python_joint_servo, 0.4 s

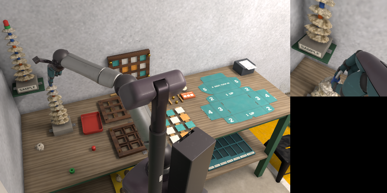R joints -13 30 5 56 -14 54 47, 704 177 347, 11 29 -95, 94 -35 1, 2, tips 15 36 124, 17 60 125, 7 45 63, -10 43 56, -22 42 51. Torso joints 621. Base. Camera -425 540 1152, 57 -52 -64, -67 -74 1
arm.servo_j([-0.227, 0.530, 0.080, 0.979, -0.248, 0.945, 0.815])
arm.gripper.move(0.002)
arm.move_thumb(0.015, 0.036, 0.124)
arm.move_index(0.017, 0.060, 0.125)
arm.move_middle(0.007, 0.045, 0.063)
arm.move_ring(-0.010, 0.043, 0.056)
arm.move_little(-0.022, 0.042, 0.051)
torso.move(0.621)
base.move(0.000, 0.000, 0.000)

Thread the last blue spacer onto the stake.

arm.servo_j([-0.227, 0.527, 0.080, 0.989, -0.248, 0.940, 0.816])
arm.gripper.move(0.000)
arm.move_thumb(0.017, 0.047, 0.121)
arm.move_index(0.019, 0.046, 0.120)
